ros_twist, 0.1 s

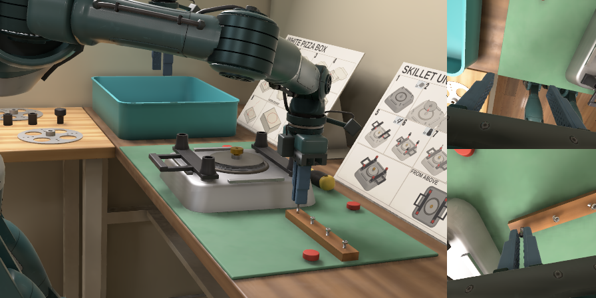R 521 -203 853, 0 0 -100, -14 -99 0, 8. L 401 296 1011, 1 -1 -100, 0 -100 1, 80. Base. Camera -54 -1245 1241, 36 90 -25, 93 -36 6

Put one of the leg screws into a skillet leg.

right_twist: {linear: {x: -0.071, y: 0.155, z: 0.138}, angular: {x: 0.01, y: -0.01, z: 0.25}}
right_gripper: {position: 0.000}
left_twist: {linear: {x: 0.000, y: 0.000, z: 0.000}, angular: {x: 0.00, y: 0.00, z: 0.00}}
left_gripper: {position: 0.080}
cmd_vel: {linear: {x: 0.000, y: 0.000}, angular: {z: 0.00}}
